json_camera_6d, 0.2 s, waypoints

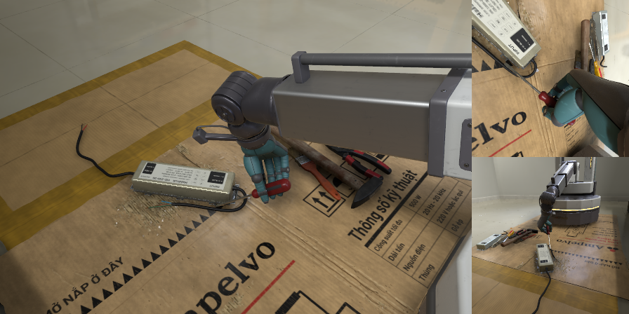R 60 76 751, 20 97 16, 28 -21 94, 8, tips 14 35 121, 21 60 122, 4 55 122, -12 54 118, -27 55 107. Camera 655, 0 -73 -68
{"arm": {"position": [0.060, 0.076, 0.751], "rotation": [-0.938, 0.142, 0.315, 0.282, -0.212, 0.936], "gripper": 0.008, "thumb": [0.014, 0.035, 0.121], "index": [0.021, 0.060, 0.122], "middle": [0.004, 0.055, 0.122], "ring": [-0.012, 0.054, 0.118], "little": [-0.027, 0.055, 0.107]}}

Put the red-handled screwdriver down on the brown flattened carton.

{"arm": {"position": [0.058, 0.070, 0.748], "rotation": [-0.926, 0.163, 0.341, 0.317, -0.156, 0.936], "gripper": 0.000, "thumb": [0.018, 0.056, 0.112], "index": [0.020, 0.047, 0.118], "middle": [0.005, 0.050, 0.119], "ring": [-0.012, 0.054, 0.118], "little": [-0.027, 0.055, 0.107]}}
